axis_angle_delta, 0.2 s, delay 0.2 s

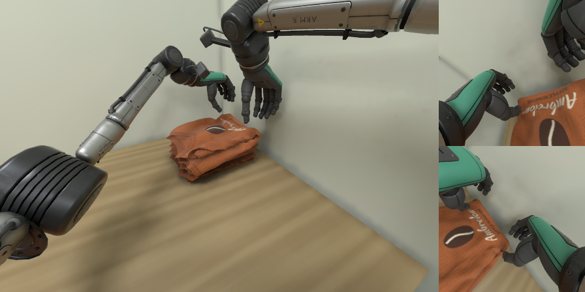R 700 -31 147, -3 8 -100, 83 -56 -7, 44, tips 15 18 124, 21 76 125, 4 77 125, -13 77 122, -28 79 110. L 821 51 145, 30 -27 -92, -68 61 -40, 43, tips 15 -18 124, 21 -76 125, 4 -76 125, -12 -77 122, -27 -79 110. Base. Head 6 8. Camera 270 9 306, 85 10 -51, 10 -99 -4

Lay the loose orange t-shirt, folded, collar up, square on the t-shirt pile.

right position: -1.9 2.1 3.0; rotation: 0.39 -0.55 0.74 4.7; gripper: 4.4; thumb: 0.0 0.0 0.0; index: 0.0 0.0 0.0; middle: 0.0 0.0 0.0; ring: 0.0 0.0 0.0; little: 0.0 0.0 0.0
left position: -2.1 1.7 2.9; rotation: -0.21 0.85 -0.48 2.9; gripper: 4.4; thumb: 0.0 0.0 0.0; index: 0.0 0.0 0.0; middle: 0.0 0.0 0.0; ring: 0.0 0.0 0.0; little: 0.0 0.0 0.0
base: 0.0 0.0 0.0
